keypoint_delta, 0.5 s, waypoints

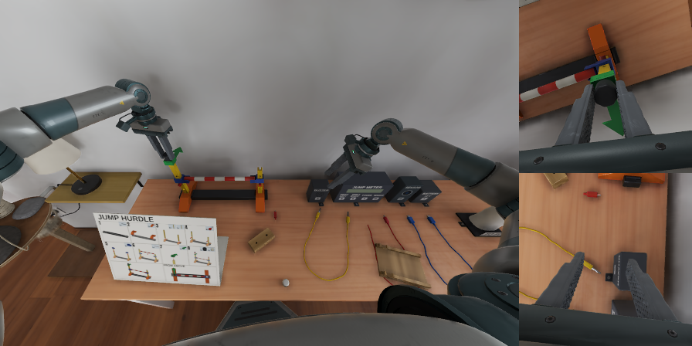R 290 549 455, -38 93 4, 9 0 100, 61. L -385 491 534, 0 100 0, -98 0 20, 30. Base. Head -9 48. Camera 791, 0 75 66, 100 0 0

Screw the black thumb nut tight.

R500500500 L502500500483499504511500498 B500500500
